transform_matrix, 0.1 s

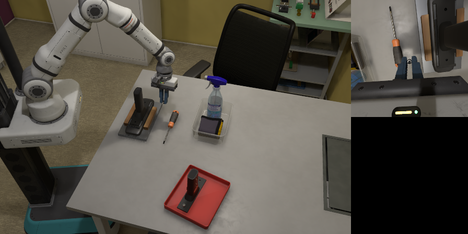R 563 67 125, -7 -18 -98, -91 41 -1, 10. Base. Camera 551 -1079 1199, 4 69 -72, 100 -7 -1
matrix: -0.400 -0.914 -0.074 0.563 -0.896 0.406 -0.180 0.067 0.194 -0.006 -0.981 0.125; gripper: 0.010
base: 0.000 0.000 0.000

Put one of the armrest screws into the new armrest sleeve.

matrix: -0.376 -0.924 -0.069 0.525 -0.906 0.382 -0.182 0.108 0.195 -0.006 -0.981 0.119; gripper: 0.005
